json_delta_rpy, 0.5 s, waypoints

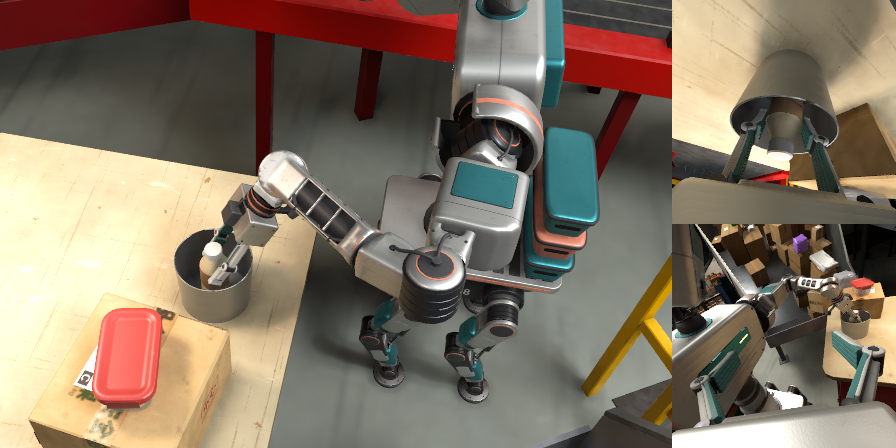R 389 -55 1213, -40 88 -25, 92 39 -11, 144. L 549 499 904, 45 20 -87, -41 91 0, 55. Camera 270 1366 2142, 4 -63 -77, -98 -16 8

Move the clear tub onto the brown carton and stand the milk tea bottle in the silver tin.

{"right": {"position": {"x": 0.0, "y": -0.1, "z": 0.0}}, "left": {"position": {"x": -0.1, "y": -0.1, "z": -1.0}, "rotation": {"roll": 0.0, "pitch": 0.1, "yaw": 0.0}, "grip": 0.51}}
